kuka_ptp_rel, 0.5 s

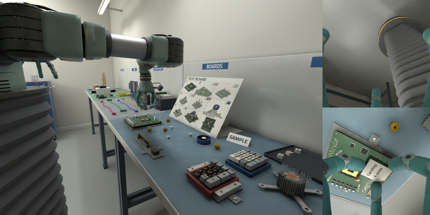R joints 85 62 -89 92 -126 105 57, 495 -417 106, -1 0 -100, -48 88 0, 39, tips 0 -27 132, 24 14 132, -24 14 132. L joints 108 27 -87 106 -112 118 -50, 444 90 283, 0 0 -100, 0 -100 0, 142, tips 0 82 147, 71 -41 147, -71 -41 147. Torso joints 377. Base. Camera -321 -502 300, 97 1 -22, 1 -100 -1

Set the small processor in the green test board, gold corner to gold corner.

R: PTP_REL {A1 -3.66, A2 -10.70, A3 0.56, A4 -18.12, A5 0.99, A6 -4.54, A7 -5.23}
R: GRIP(24.0)
L: PTP_REL {A1 0.06, A2 -0.07, A3 0.10, A4 0.21, A5 0.01, A6 0.06, A7 0.27}
